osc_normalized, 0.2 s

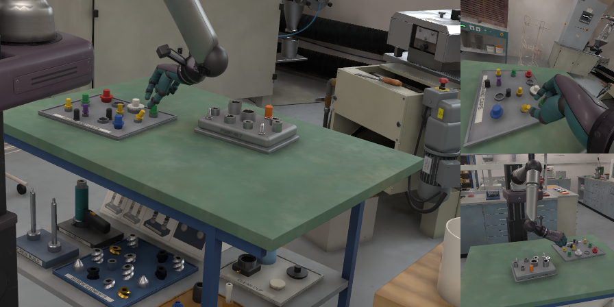R 600 103 71, -14 48 -87, 64 71 29, 8, tips 15 30 124, 15 63 125, 6 43 74, -10 41 66, -22 39 60. Base. Camera -863 -917 621, 82 44 -36, 49 -87 7

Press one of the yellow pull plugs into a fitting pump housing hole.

[0.001, 0.001, -0.012, 0.000, 0.000, 0.000, 0.82, 0.000, 0.000, 0.000, 0.000, 0.000, 0.000, 0.000, 0.000, 0.000, 0.000, 0.000, 0.000, 0.000, 0.000, 0.000, 0.000, 0.000, 0.000]
